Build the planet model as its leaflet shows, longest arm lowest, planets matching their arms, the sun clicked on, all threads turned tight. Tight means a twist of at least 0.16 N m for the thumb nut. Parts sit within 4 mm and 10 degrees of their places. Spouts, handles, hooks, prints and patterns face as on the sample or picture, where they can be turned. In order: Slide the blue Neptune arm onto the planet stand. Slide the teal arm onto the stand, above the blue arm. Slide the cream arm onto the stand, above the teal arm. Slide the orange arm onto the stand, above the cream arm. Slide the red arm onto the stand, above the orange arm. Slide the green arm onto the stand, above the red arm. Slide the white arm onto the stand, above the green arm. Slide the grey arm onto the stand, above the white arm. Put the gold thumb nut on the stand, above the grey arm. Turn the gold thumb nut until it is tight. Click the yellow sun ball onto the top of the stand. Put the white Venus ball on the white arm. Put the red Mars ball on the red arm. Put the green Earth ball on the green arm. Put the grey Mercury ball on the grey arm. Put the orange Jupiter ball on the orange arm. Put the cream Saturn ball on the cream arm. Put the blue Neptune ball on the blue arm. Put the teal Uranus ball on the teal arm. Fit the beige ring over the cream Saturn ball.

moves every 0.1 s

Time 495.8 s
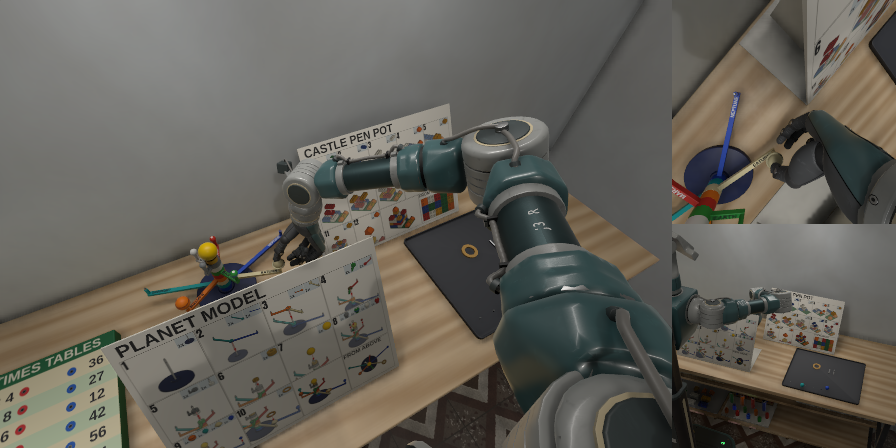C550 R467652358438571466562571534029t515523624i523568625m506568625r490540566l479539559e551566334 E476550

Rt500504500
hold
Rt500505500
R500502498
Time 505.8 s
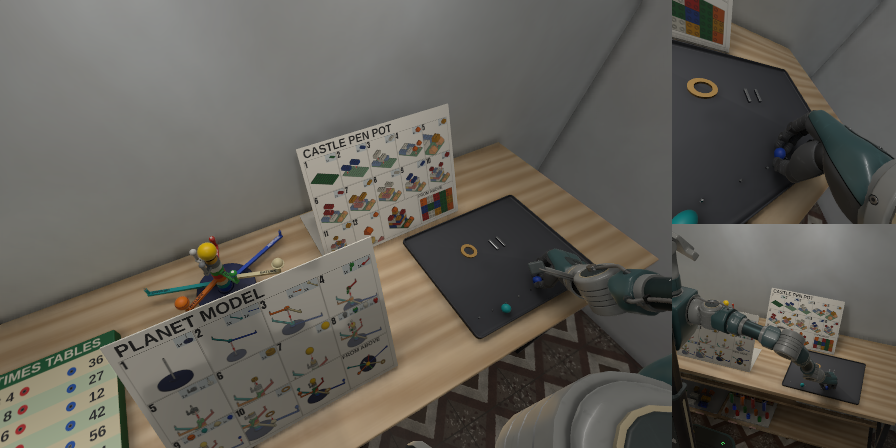C550 R619669354499599513536488593012t515532624i524559625m506560625r490541560l479540554e614557277 E476550

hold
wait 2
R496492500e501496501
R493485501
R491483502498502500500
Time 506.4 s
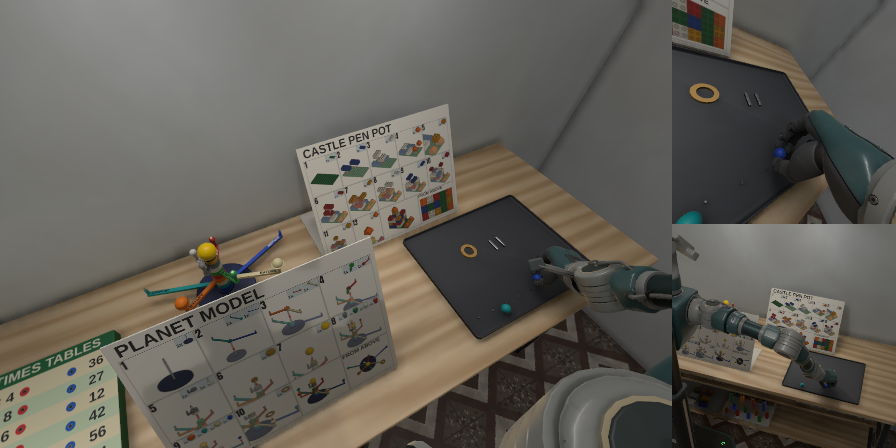C550 R617666355499599513536488593012t515532624i524559625m506560625r490541560l479540554e614555276 E476550

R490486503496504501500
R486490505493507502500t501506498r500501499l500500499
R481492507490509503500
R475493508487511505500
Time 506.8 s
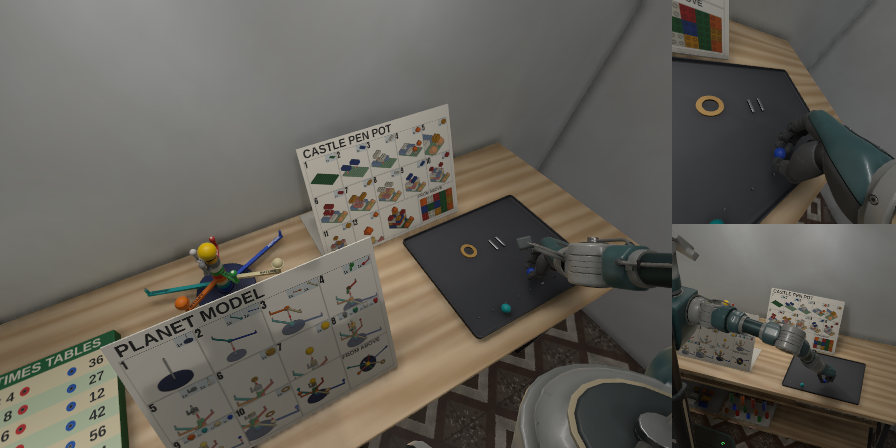C550 R611662357497600502546499589012t515532624i524559626m506560625r490542559l478540553e613552278 E476550

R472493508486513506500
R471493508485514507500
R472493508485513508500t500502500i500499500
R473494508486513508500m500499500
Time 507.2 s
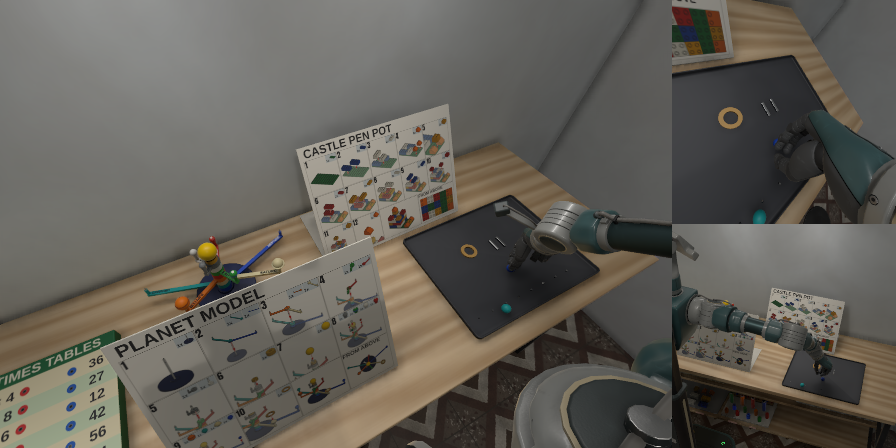C550 R600659359485598484560522577004t516538623i523556625m506558625r490542559l478540553e611553284 E476550

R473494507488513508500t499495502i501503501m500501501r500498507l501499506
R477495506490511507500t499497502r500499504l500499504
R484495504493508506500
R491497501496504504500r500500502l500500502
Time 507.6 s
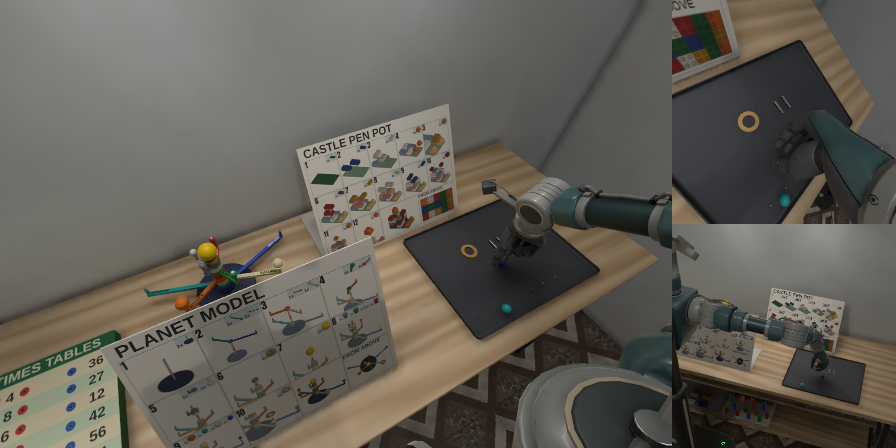C550 R592658361474593475567537565009t515534625i524559626m506559625r490541563l478539557e609556290 E476550

hold
hold
Rr500500501
Rt500499500i500501500m500501500
R504501499504500499500t500494500i500507500m500507500
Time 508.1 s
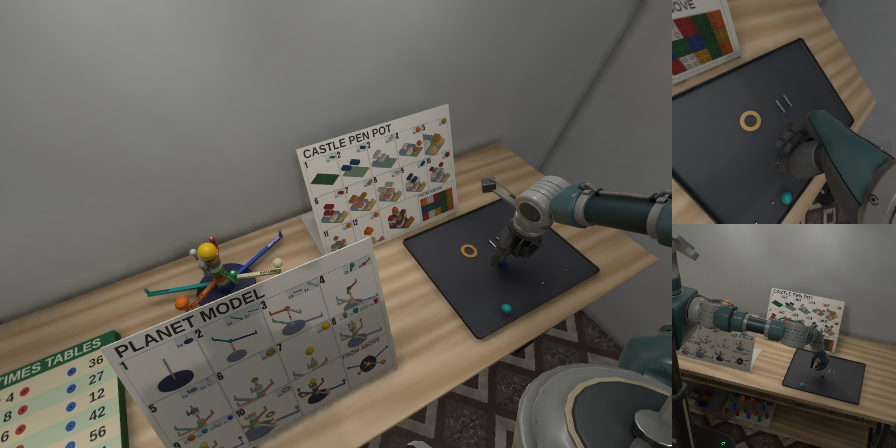C550 R591658362473593474566537565010t515534625i524559626m506560625r490540566l478539559e608556290 E476550

R508502500509499498500t500492500i500508500m500508500
R512503500512499497500t500494499
R512503500512499498500
R513504500512499498500
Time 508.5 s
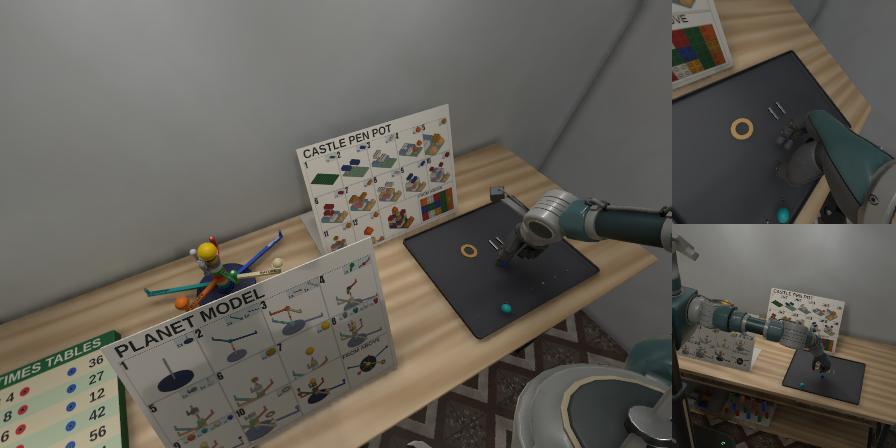C550 R596659363476596488566525570025t515527624i524567626m506567626r490540566l478539559e610555287 E476550

R512503501512499498500
R512503501512499498500
R512503500512499498500
R512504501513499498500
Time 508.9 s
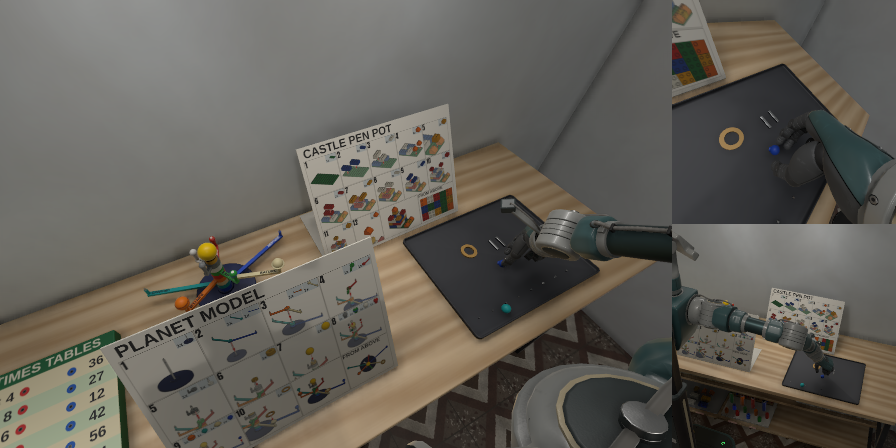C550 R601661364479598504566511574025t515527624i524567626m506567626r490540566l478539559e611554285 E476550

R512504500512499499500
R508502500508499499500
hold
R500499499501500500500
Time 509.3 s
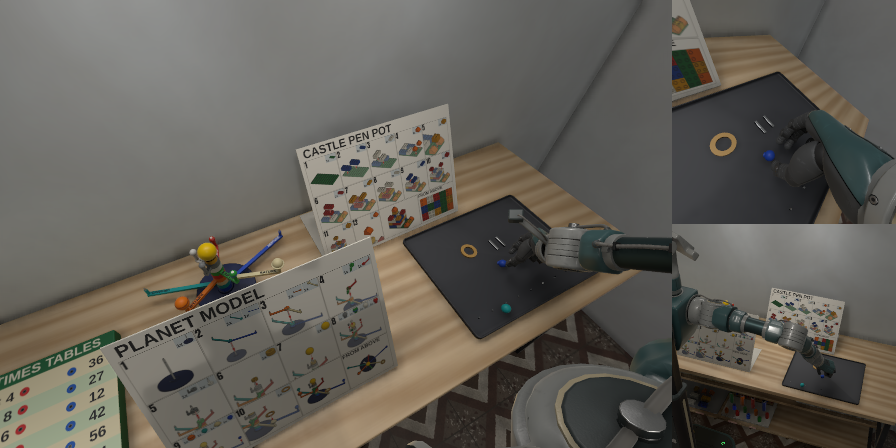C550 R604662365480597513565504576025t515527624i524567626m506567626r490540566l478539559e611554284 E476550

hold
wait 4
R499500499
hold
hold
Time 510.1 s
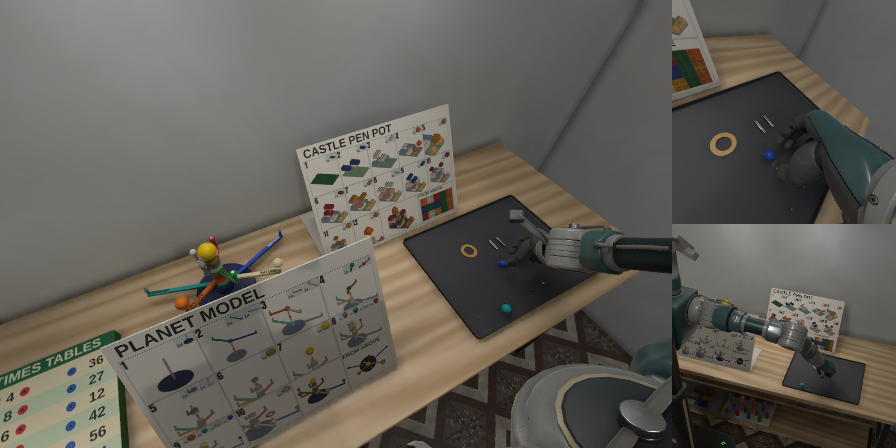C550 R604662365479597513565504576025t515527624i524567626m506567626r490540566l478539559e611554284 E476550

hold
R498503500500498498500
R496506502501496497500
R495509502501495496500
R495510502501496497500
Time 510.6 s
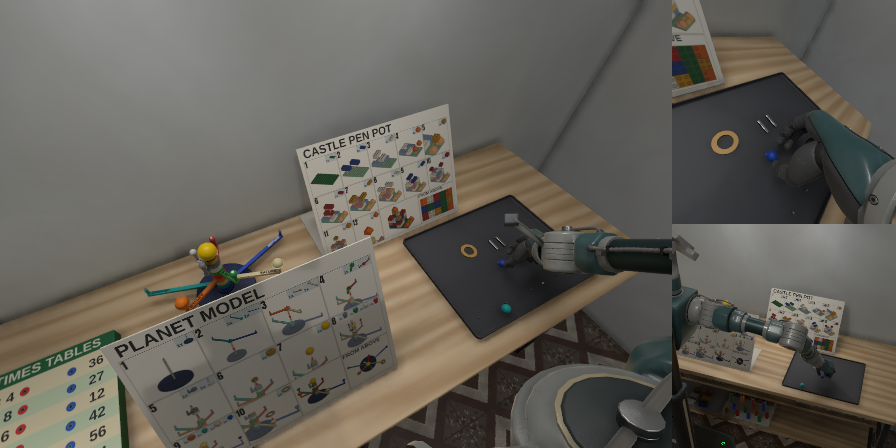C550 R603664366482598513562501579025t515527624i524567626m506567626r490540566l478539559e610555286 E476550

R495511501500497498500
R496511501
R497509501
R499507500
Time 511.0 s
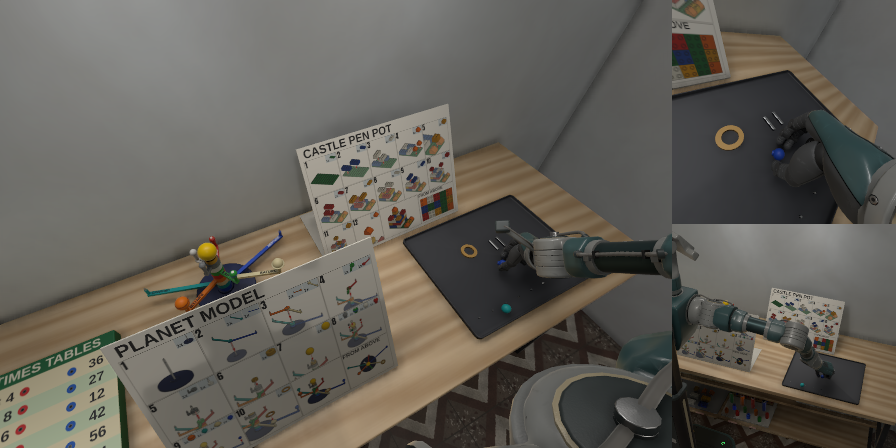C550 R602669367483598512560500580025t515527624i524567626m506567626r490540566l478539559e609557290 E476550

R499503499
hold
hold
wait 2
Rt500505500i500494500m500495500
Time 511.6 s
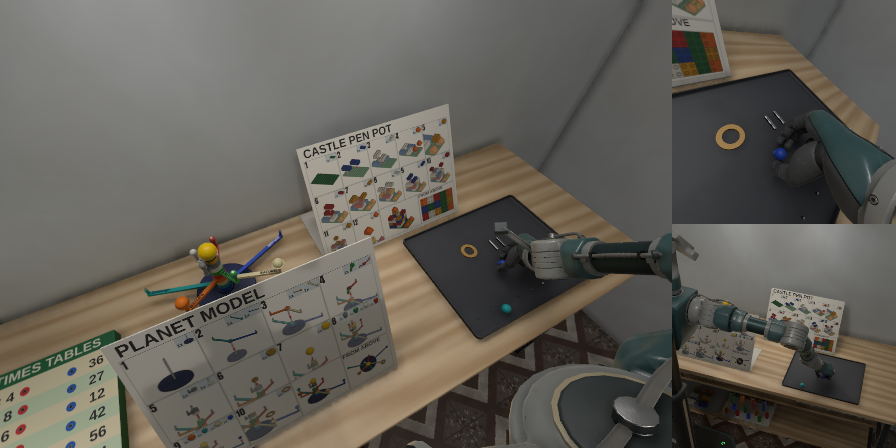C550 R602670367483598513560500580025t515527624i524567626m506567625r490540566l478539559e609558290 E476550

R499501498
Ri500494500m500495500
Rt500503500i500496500m500495500
Rt500503500m500495500
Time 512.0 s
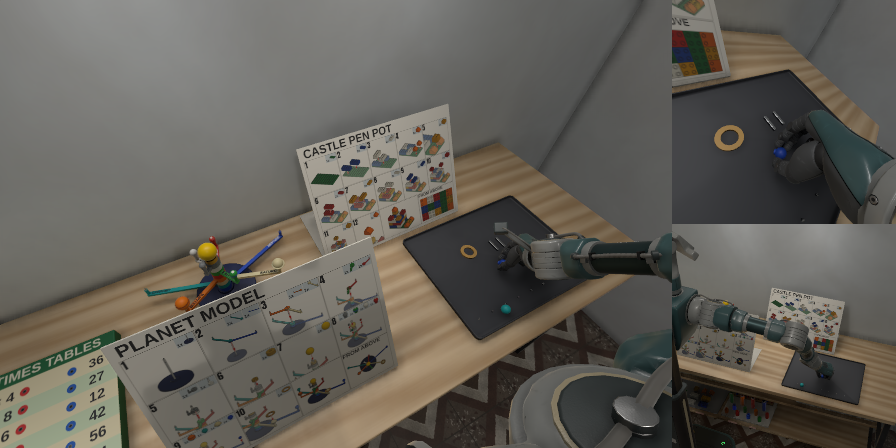C550 R602670367484598513560500580014t515532624i524560626m506562625r490540566l478539559e609558290 E476550

Rt500501500
Rt500503499i499497499m500499499r500500499
Rt500505499m500499499r500500497l501500497
Rt500506498i499496499m500498499
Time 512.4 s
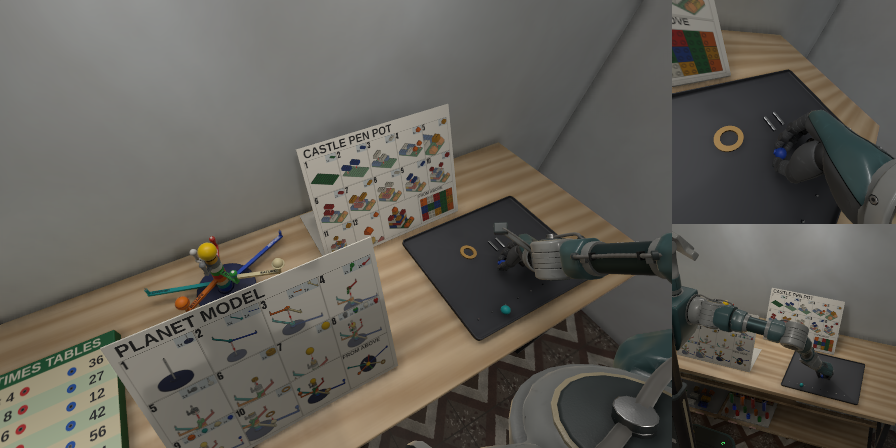C550 R602670367484598513560500580012t515532624i524558625m507562625r490540564l479539558e608558290 E476550

Rr500500497
Rr500500497l500500498
Rl500501498
hold
Rr500501498l500501498
hold
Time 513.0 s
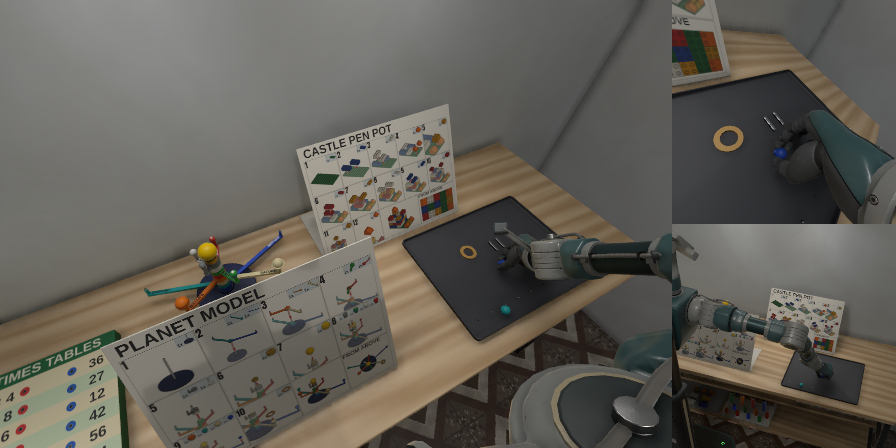C550 R602670367483598513560500580012t515532624i524557625m507561625r490540560l478540554e608558290 E476550

R499499500498500497500
R498499500494500492500
R497498501491500488500
R496497501490500486500
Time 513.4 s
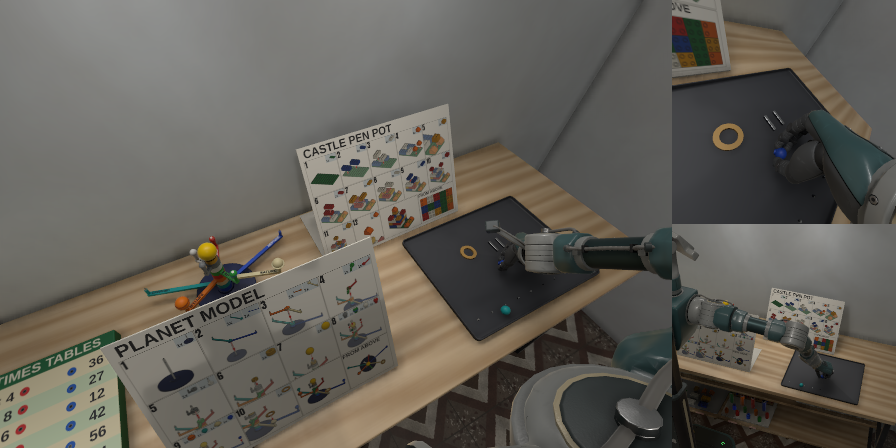C550 R602670367492600506560500580012t515532624i524557625m507561625r490541559l478541553e608559292 E476550

R496497501490500486500
R497498501489500486500
R497499501489500486500
R497499501490500486500
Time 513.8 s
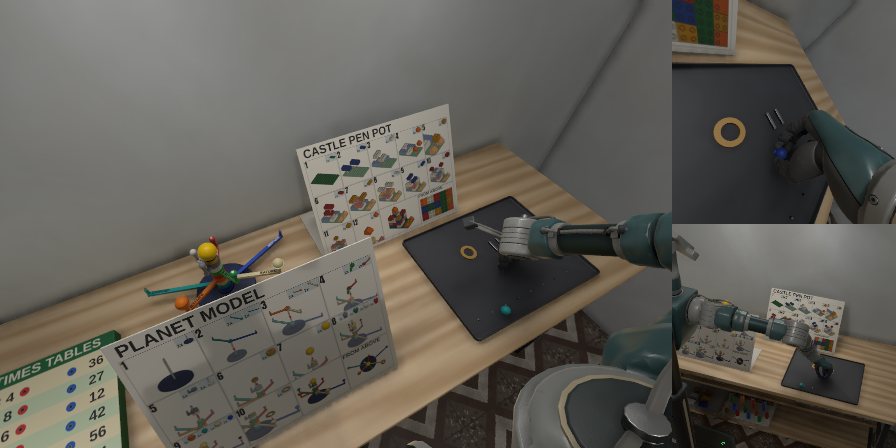C550 R601669367511599491560500580012t515532624i524557625m507561625r490541559l478541553e604561297 E476550

R497499501490500486500
R497499501490500486500
R497500501490500486500e482508522
R497501501490500486500
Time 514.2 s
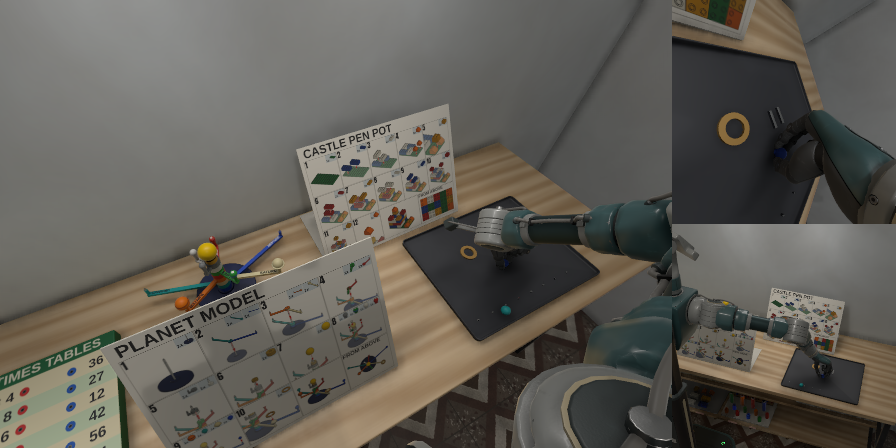C550 R601669367530593478560500580012t515532624i524557625m507561625r490541559l478541553e599565304 E476550

R498501501490500486500
R498502500489500486500
R499501499491500488500
R499501499
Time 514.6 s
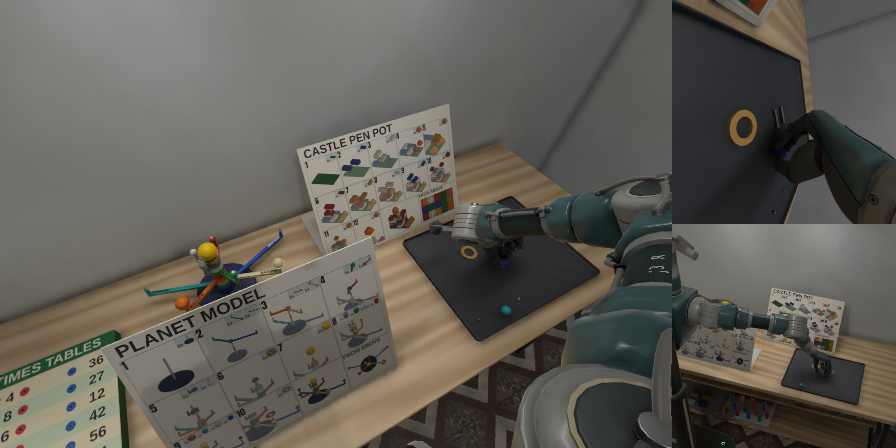C550 R601669367546582465560500580012t515532624i524557625m507561625r490541559l478541553e591568312 E476550

hold
hold
R500501498499499499500
R500501498498500497500
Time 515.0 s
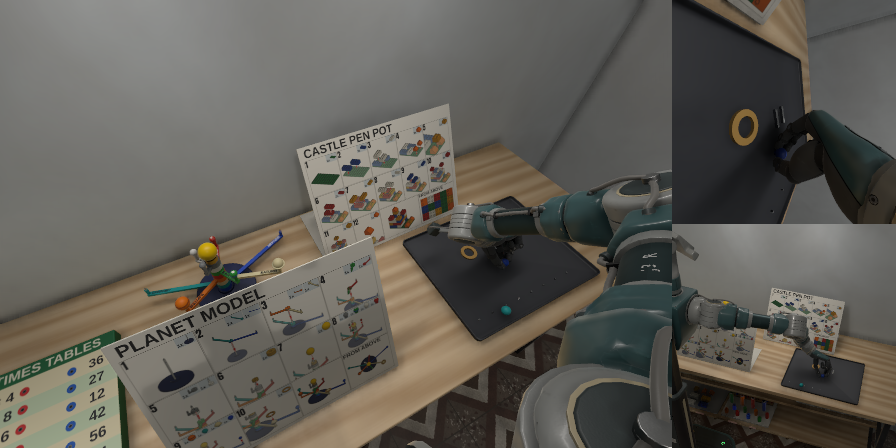C550 R601669367547580464560500580012t515532624i523557625m507561625r490541559l478541553e590569313 E476550

hold
R500501498499500499500
hold
hold
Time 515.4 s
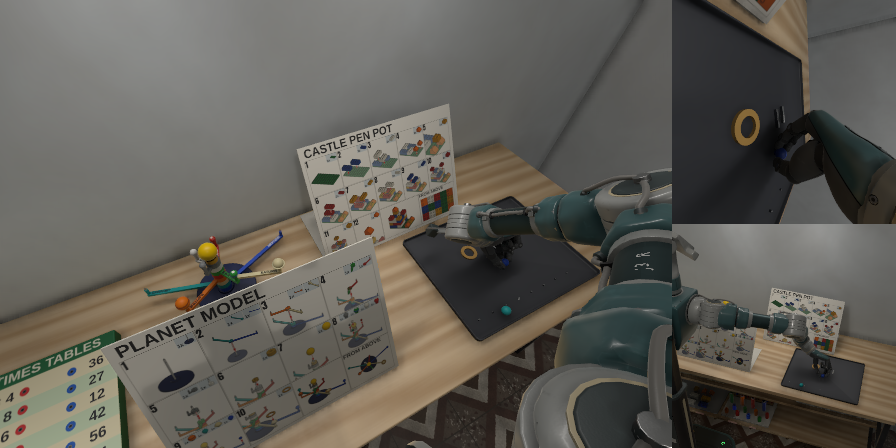C550 R601669367549579463560500580012t515532624i523557625m507561625r490541559l478541553e589570313 E476550

Rt501504499i500499499r500501500
Rt500501500i500499500m500499500r500501500
Rt500499500i500501500m500501500r500499500
Rt500499500m500502500r500499500
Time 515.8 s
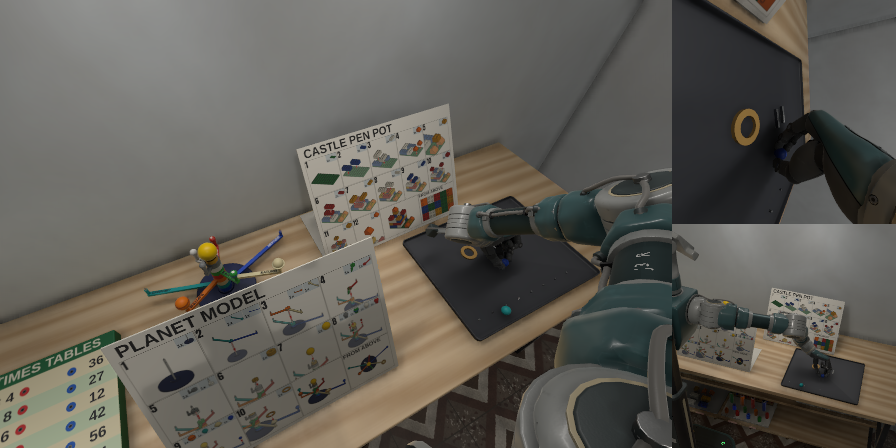C550 R601669367550579463560500580013t514531624i524557625m507562625r490541559l478541553e589570314 E476550

Rt500498500i500503500m500503500
Rt500498500i500504500m500503500
Rt500497500i500506501m500503500
Rt500498500i500507501
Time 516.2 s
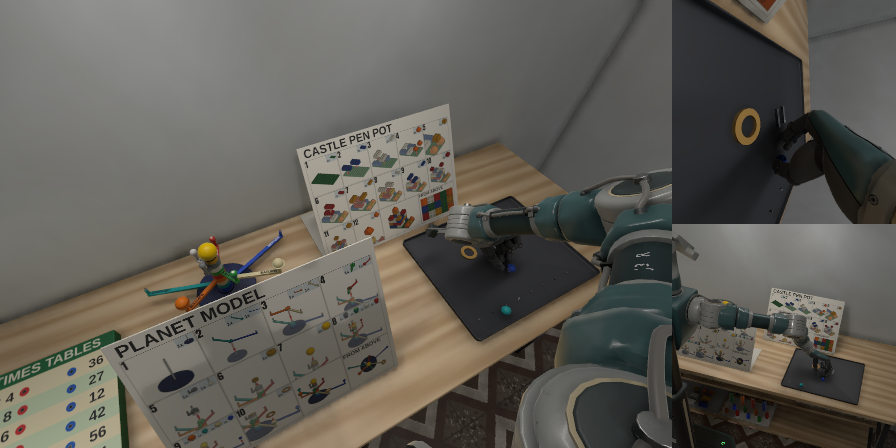C550 R601670367549579463560500580018t514529624i523559624m507565625r490541559l478541553e589570313 E476550

Rt500499500
Ri501506501
Ri501506501
R500500499
